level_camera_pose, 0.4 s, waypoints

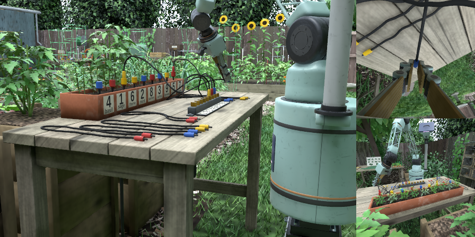R 244 124 1876, 42 79 44, -41 -26 87, 11. Camera 228, 0 18 98, 100 -1 0
R561531719542579544459474587011

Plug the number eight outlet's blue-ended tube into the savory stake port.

R542515696499587550462453580000
